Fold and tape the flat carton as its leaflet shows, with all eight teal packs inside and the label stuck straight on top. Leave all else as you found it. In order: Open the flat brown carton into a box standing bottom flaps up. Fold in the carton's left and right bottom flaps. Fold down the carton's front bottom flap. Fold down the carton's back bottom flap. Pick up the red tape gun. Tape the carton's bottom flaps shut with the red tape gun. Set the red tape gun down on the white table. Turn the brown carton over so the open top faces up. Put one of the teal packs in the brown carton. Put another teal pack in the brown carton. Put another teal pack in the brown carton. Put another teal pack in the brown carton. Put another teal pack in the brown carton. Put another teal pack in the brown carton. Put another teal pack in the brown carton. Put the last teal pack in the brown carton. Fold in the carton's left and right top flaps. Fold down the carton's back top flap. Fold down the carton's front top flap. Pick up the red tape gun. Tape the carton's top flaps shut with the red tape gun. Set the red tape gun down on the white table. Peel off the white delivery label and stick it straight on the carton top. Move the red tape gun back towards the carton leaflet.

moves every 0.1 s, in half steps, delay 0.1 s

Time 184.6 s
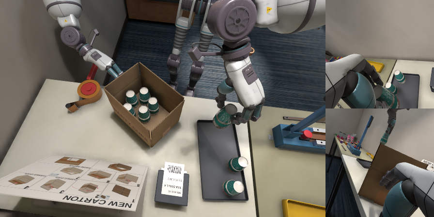C563 R455679379541589482561458432110t522493653i530623655m506624654e395576491 L553617305501600496435503576037t521470653i530413655m505413654e645536362

L365502531500494500500e371502479
L365498533500494500500e368502487
L365502533500496500500e368510491
L365502531500496500500e369512500
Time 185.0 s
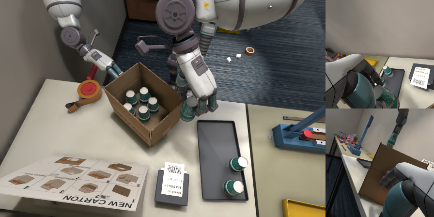C563 R455679379541589482561459432110t522493653i530623655m506624654e395576491 L526618312501600497432503573037t521470653i530413655m505413654e618537357

L365500531500494500500e368514508
L365498531e367514517
L374504530499498502500e376518520
L419502520e423510515
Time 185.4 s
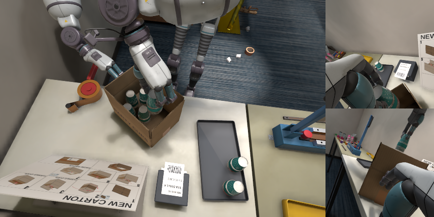C563 R455679379541589482561459432110t522493653i530623655m506624654e395576491 L497618318502600498430503571036t521470653i530413655m505413654e591540359

hold
hold
L508498497499500502500
L503508497
